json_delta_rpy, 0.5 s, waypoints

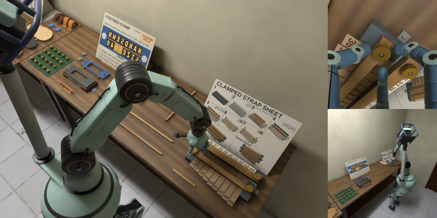R 377 -268 898, 1 -1 -100, 99 14 1, 42, tips 0 -29 147, 26 14 147, -25 15 147. Base. Camera -167 -527 1954, 47 39 -79, 64 -77 0

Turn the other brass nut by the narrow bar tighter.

{"arm": {"position": {"x": 0.0, "y": 0.0, "z": -12.0}, "rotation": {"roll": 0.0, "pitch": 0.0, "yaw": -1.7}, "thumb": {"thumb_x": 0.0, "thumb_y": 0.2, "thumb_z": 0.0}, "index": {"index_x": 0.4, "index_y": -0.1, "index_z": -0.3}, "middle": {"middle_x": -1.4, "middle_y": 0.0, "middle_z": -0.3}}, "base": {"forward": -0.1, "left": 0.0, "turn_left": 0.0}}
